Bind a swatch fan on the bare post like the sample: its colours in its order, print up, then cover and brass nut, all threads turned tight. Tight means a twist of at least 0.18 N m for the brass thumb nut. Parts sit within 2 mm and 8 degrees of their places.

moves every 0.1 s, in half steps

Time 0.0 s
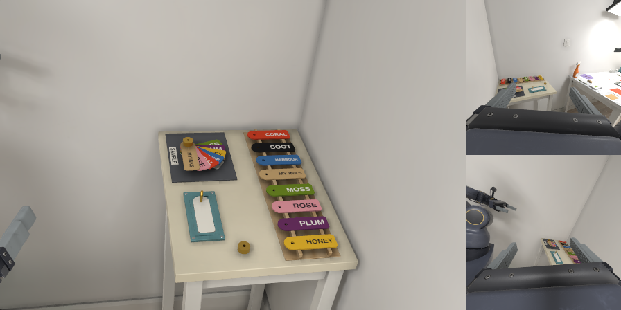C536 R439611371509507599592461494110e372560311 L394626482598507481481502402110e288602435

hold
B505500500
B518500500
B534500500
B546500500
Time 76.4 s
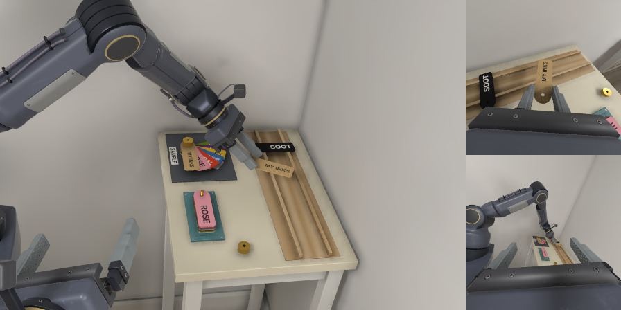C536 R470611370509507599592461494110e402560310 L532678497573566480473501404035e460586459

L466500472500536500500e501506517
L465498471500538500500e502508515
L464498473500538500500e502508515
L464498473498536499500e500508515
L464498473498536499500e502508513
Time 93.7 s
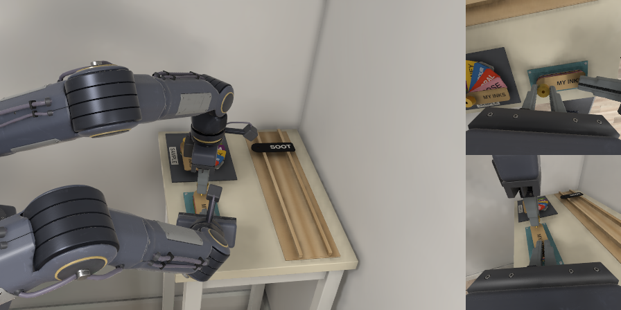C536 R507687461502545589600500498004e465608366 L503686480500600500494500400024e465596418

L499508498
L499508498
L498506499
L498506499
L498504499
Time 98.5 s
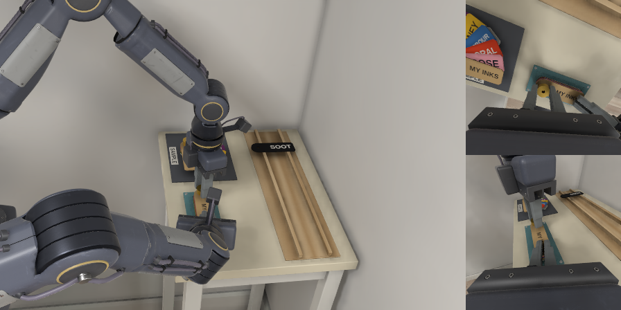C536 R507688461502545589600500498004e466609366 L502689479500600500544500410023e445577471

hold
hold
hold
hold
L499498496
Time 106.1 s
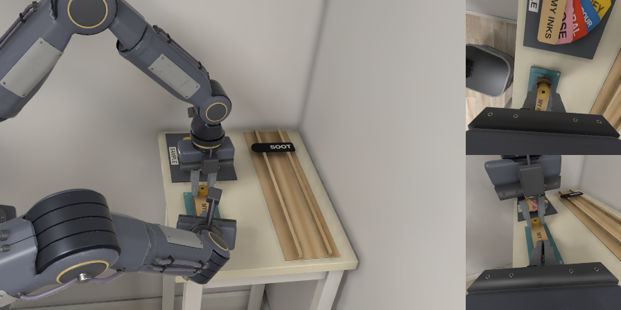C536 R507688461502545589600500498004e466609366 L502689480499600500598501519023e449576460

L499498498500610500500e491502531
L499498498500610500500
L499498498500610500500
L499500498500608500500
L499500498500612500500e492506529
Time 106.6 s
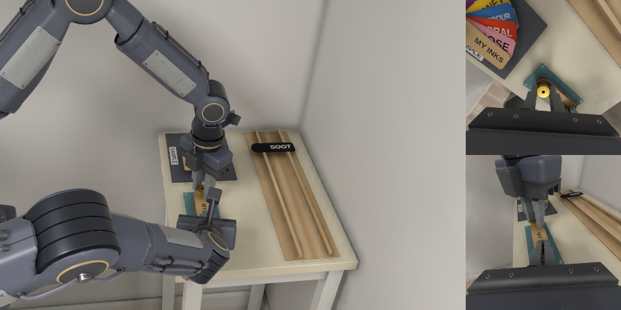C536 R507688461502545589600500498004e466609366 L503689479500600500567500426023e446576469

L498498499500586500500
L498498499500540500500
L498498499500510500500
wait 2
L499498498500500500511
hold
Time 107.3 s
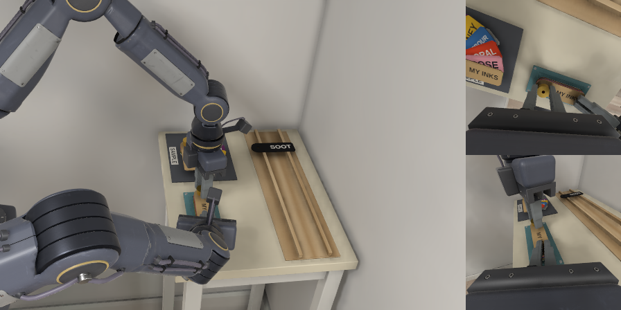C536 R507688461502545589600500498004e466609366 L503689479500600500543500410023e445577471

hold
hold
hold
L498498499
L498498499500474500500
L498498499500430500500
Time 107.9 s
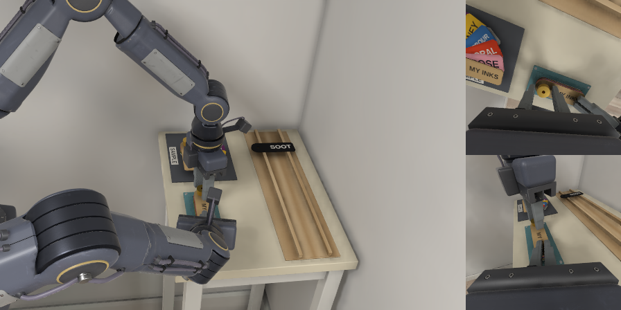C536 R507688461502545589600500498004e466609366 L502689480500600500549500413034e445577471

L499498498500400500500
L499498498500390500500e515498463
L499500498500388500500
L499498498500388500500
L496498499500390500500
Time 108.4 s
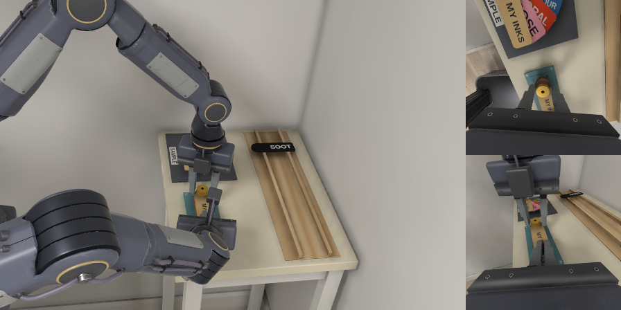C536 R507688461502545589600500498004e466609366 L503689479500600500600500493034e448576463

L496498499500388500500
L499498498500390500500e518504459
L499498498500390500500
L499498498500390500500
L498500499500390500500
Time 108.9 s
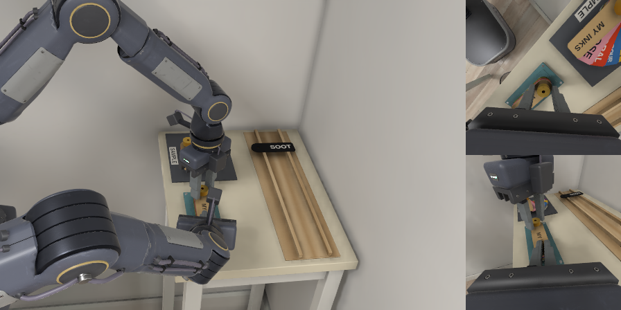C536 R507688461502545589600500498004e466609366 L502689479500600500556500583034e452576453

L498498499500390500500
L498498499499390502500e521514456
L499498498499390502500
L499498498500392500500
L498498499500390500500
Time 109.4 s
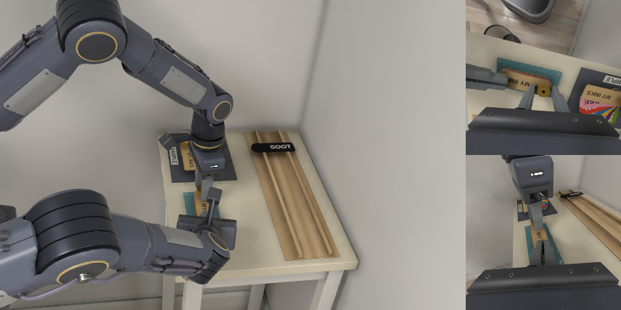C536 R507688461502545589600500498004e466609366 L503689479500600499457500590034e456579442

L498500499500390500500e518522457
L499498498500392500500
L499498498500390500500
L498498499500390500500
L498500499500388500500e520530458
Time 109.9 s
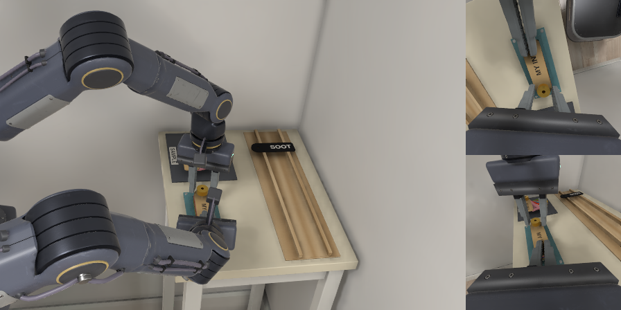C536 R507688461502545589600500498004e466609366 L503689480500600500400500510034e460585432

L496498499500390500500
L499498498500390500500
L499498498500388500500
L498500499500388500500e516536467
L498498499500390500500
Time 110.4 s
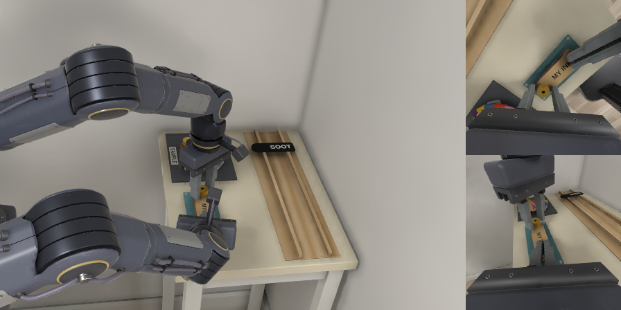C536 R507688461502545589600500498004e466609366 L502689480500600500441500419034e464593422

L499498498500390500500
L499498498500388500500e513534477
L498500499500390500500
L498498499500390500500
L498498499500388500500e511534482
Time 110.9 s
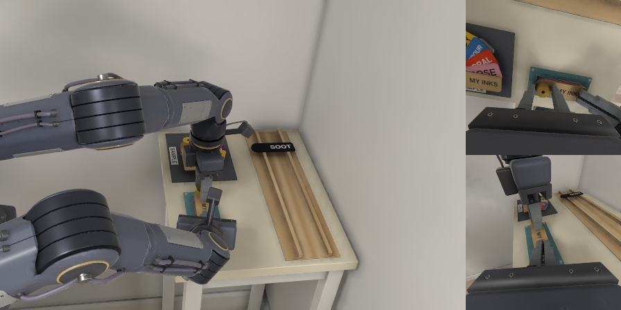C536 R507688461502545589600500498004e466609366 L503689479500600500539500408034e467600416

L498498499500412500500
L498500499500456500500
hold
hold
L499498498
L499498498500500500481
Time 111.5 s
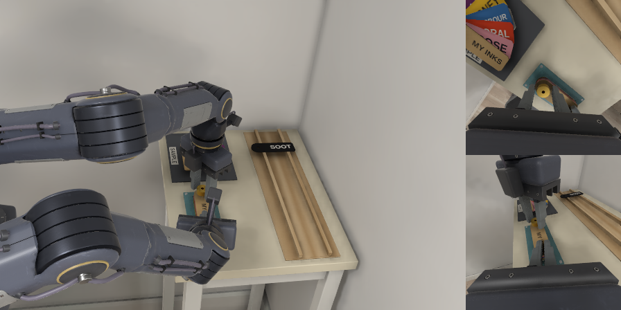C536 R507688461502545589600500498004e466609366 L503689479500600500572500430034e468604414

hold
L498498499
hold
hold
hold
L498498499500526500500
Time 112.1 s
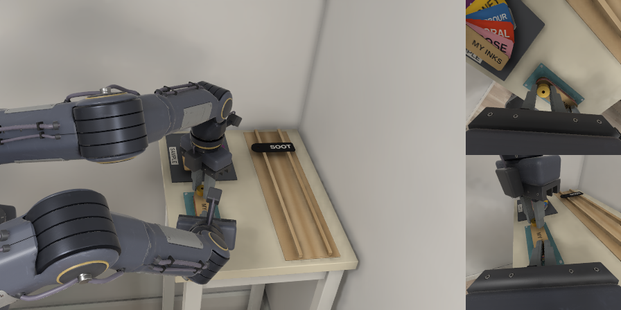C536 R507688461502545589600500498004e466609366 L502689479500600500572500430025e468604414

L498498499500570500500e495486509
L498498499500600500500
L498498499500610500500
L498498499500612500500e493472519
L499498498501612498500
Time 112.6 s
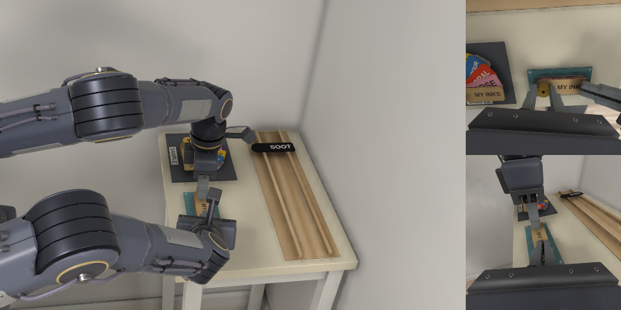C536 R507688461502545589600500498004e466609366 L502689479500600500495500400025e466597418

L499498498501612498500
L499498498500610500500e490474526
L499498498500610500500
L499498498500612500500
L499498498500610500500e489476532
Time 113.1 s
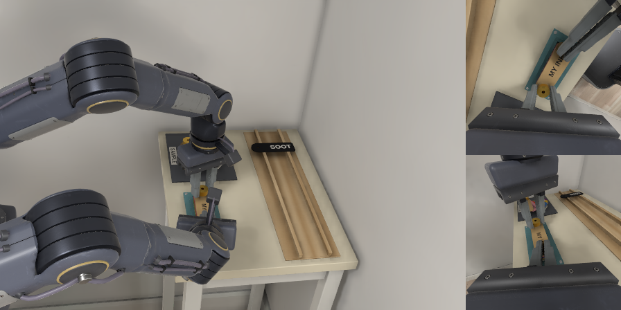C536 R507688461502545589600500498004e466609366 L502689479500600500411500454025e462589426

L499498498500610500500
L499498498500612500500
L499498498498610499500e488478536
L498498499498610499500
L498498499500612500500
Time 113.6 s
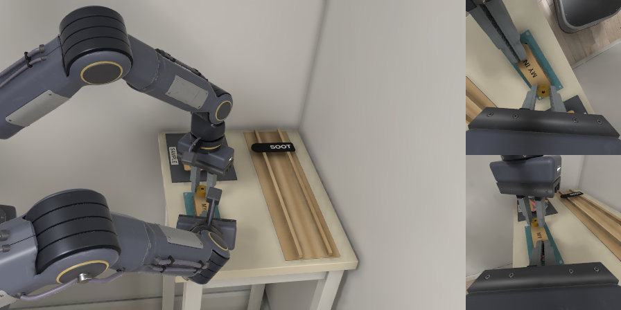C536 R507688461502545589600500498004e466609366 L502689479500600500415500553025e459582435

L498498499500610500500
L498498499500610500500
L498498499500612500500e488488536
L498498499500610500500
L498498499500608500500
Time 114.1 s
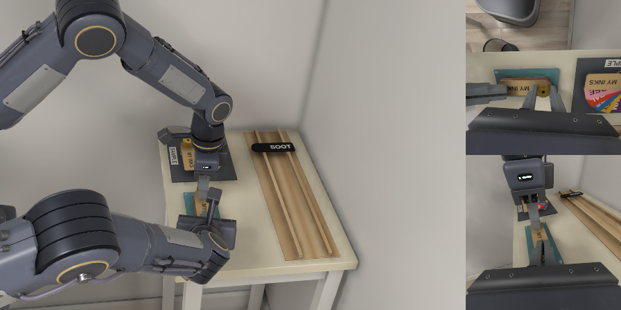C536 R507688461502545589600500498004e466609366 L503690479500600500502500600025e455578446

L498498499500612500500
L498498499500612500500
L498498499500610500500e488496534
L498498499500612500500
L498498499500612500500
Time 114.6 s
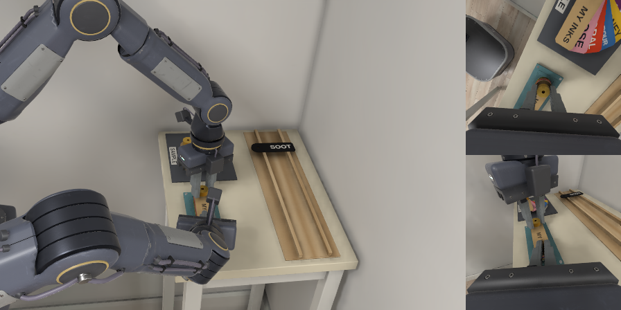C536 R507688461502545589600500498004e466609366 L502690479499600500588500548025e451576457

L498498499500608500500
L498498499500608500500e489502530
L498498499500612500500
L498498499500612500500
L498498499500612500500
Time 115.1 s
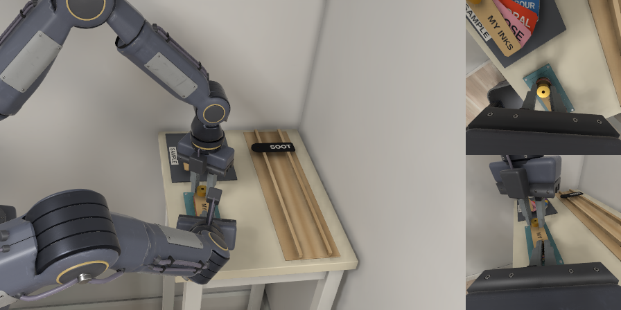C536 R507688461502545589600500498004e466609366 L502690479500600500586501450025e447576466

L500498500500610500500
L500498500500586500500e496504520
L500498500500540500500
hold
L498498499501500498500
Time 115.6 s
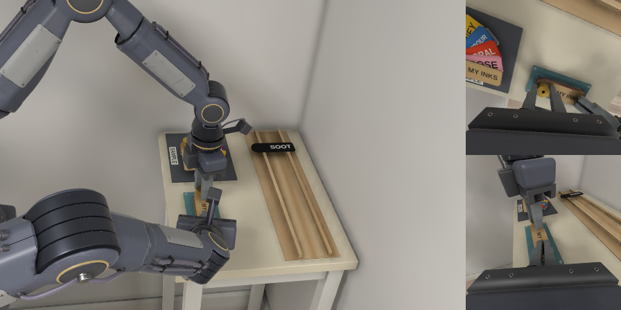C536 R507688461502545589600500498004e466609366 L502690479499600500543500410025e446577471

hold
hold
L500498500500498500510
L500498500500498500509
hold
hold
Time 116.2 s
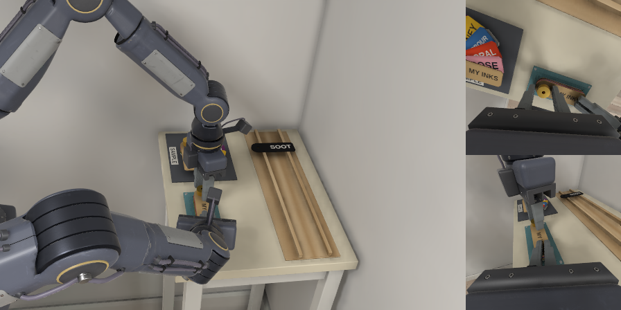C536 R507688461502545589600500498004e466609366 L503690480500600500543500410035e446577471

hold
hold
L497498497500474500500
L497498497500430500500
L499498498500402500500
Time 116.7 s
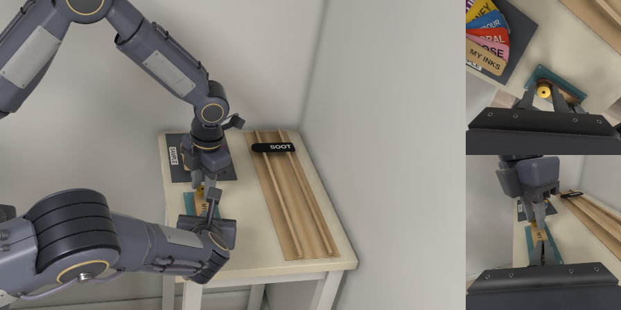C536 R507688461502545589600500498004e466609366 L502690480500600500570500429034e446576469

L499498498500392500500
L499498498500388500500e515500463
L499498498500388500500
L499498498500390500500
L498498499500388500500
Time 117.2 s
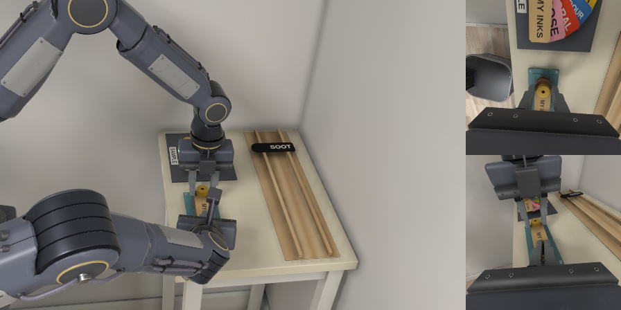C536 R507688461502545589600500498004e466609366 L502690479500600500597500524034e449576461

L498498499500392500500e517504461
L499498498500390500500
L499498498500390500500
L498498499500388500500
L499498498500388500500e518512457
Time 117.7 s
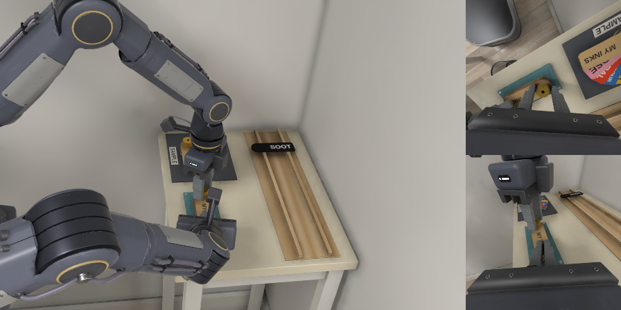C536 R507688461502545589600500498004e466609366 L503690480500600500529500596034e453577451

L499498498500388500500
L499500498500388500500
L498498499500390500500
L496498499500390500500e521520456
L497498497500390500500
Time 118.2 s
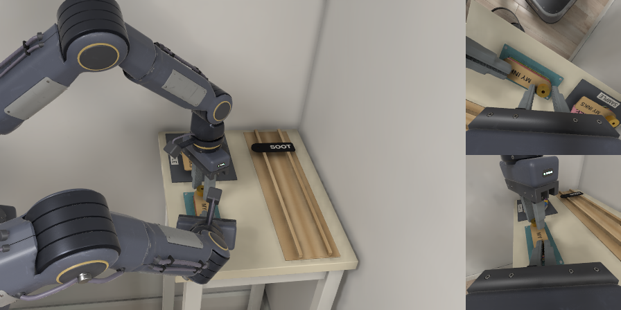C536 R507688461502545589600500498004e466609366 L502690480500600500440500580034e457580439

L499498498500388500500
L498500499500388500500
L498500499500388500500e519530462
L499498498500390500500
L499498498500392500500
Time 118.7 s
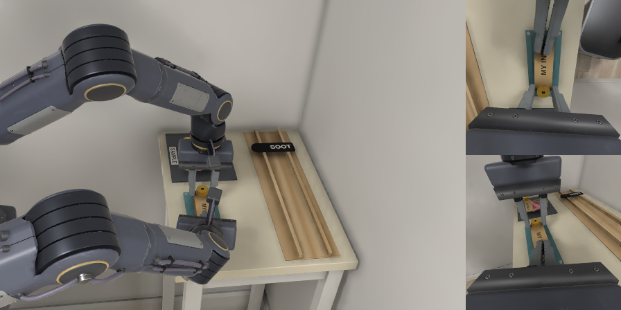C536 R507688461502545589600500498004e466609366 L502690479500600500402500479034e461587429

L498498499500388500500e518532466
L498498499500388500500
L498498499500388500500
L498498499500390500500e512534472
L499498498500392500500
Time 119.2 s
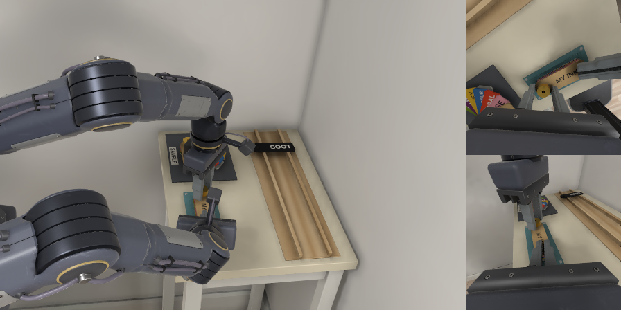C536 R507688461502545589600500498004e466609366 L503690479500600500468500405034e465595421

L499500498500390500500
L498500499500388500500e513534477
L498498499500388500500
L498498499500388500500
L498498499500414500500e506526485
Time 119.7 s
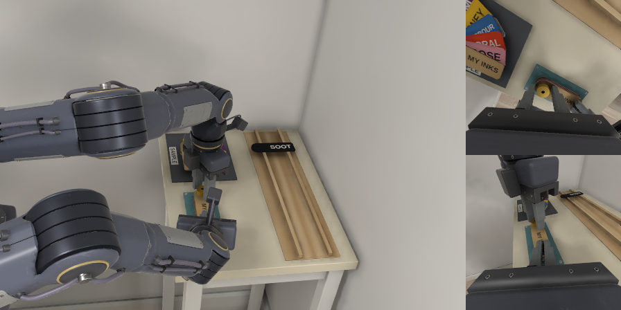C536 R507688461502545589600500498004e466609366 L503689479500600500557500418034e467603415

L498498499502458501500
hold
L498498499500500500500
hold
L498500499500500500482
hold
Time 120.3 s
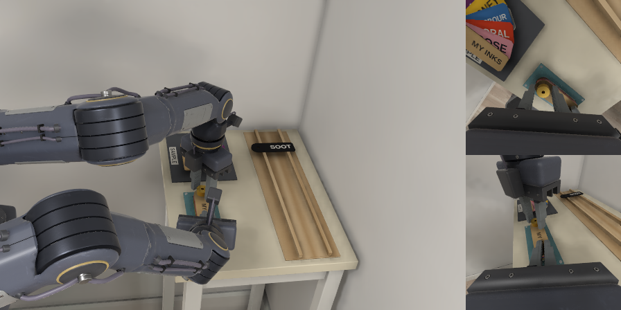C536 R507688461502545589600500498004e466609366 L503690480500600500571500430034e468605414

hold
hold
hold
hold
L499498498500524500500
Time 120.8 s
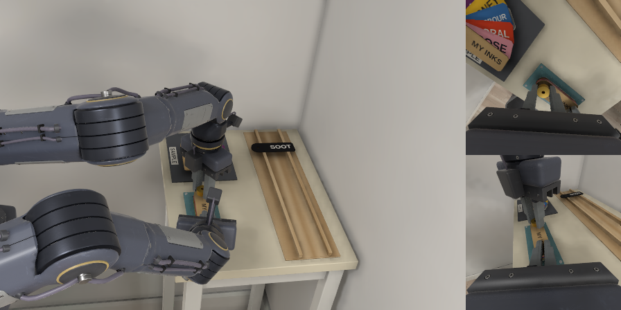C536 R507688461502545589600500498004e466609366 L503690480499600500570500429023e468605414

L499498498500566500492
L499498498501596498500e494476515
L499498498501606498500
L499498498500608500500
L498498499500608500500e492474523
